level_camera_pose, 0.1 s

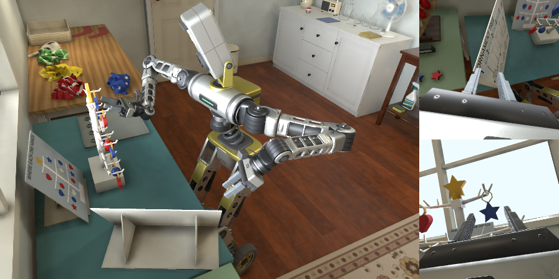R -454 684 1237, -80 -47 -38, -43 0 90, 64. L 75 709 722, -69 72 -8, -6 5 100, 36. Base. Camera 1026, 1 58 82, 100 -2 0
R386671559420453462457500590064 L519677431431572492494505600036 B500500500

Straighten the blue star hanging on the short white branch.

R383669557421453461456500590064
